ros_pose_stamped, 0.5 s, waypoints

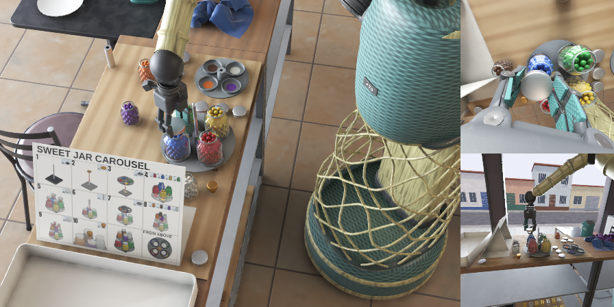R 715 -222 992, 1 0 -100, -95 -30 -1, 55. Base. Camera 1120 879 2388, -28 -53 -80, -87 50 -3
pose: {position: {x: 0.7153, y: -0.2219, z: 0.9916}, orientation: {x: -0.807, y: 0.591, z: -0.005, w: 0.003}}
gripper: {position: 0.0551}
base: {forward: 0.0000, left: 0.0000, turn_left: 0.000}

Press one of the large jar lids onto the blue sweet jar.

pose: {position: {x: 0.6981, y: -0.1965, z: 0.9799}, orientation: {x: -0.807, y: 0.591, z: -0.001, w: 0.003}}
gripper: {position: 0.0403}
base: {forward: 0.0001, left: 0.0000, turn_left: 0.000}
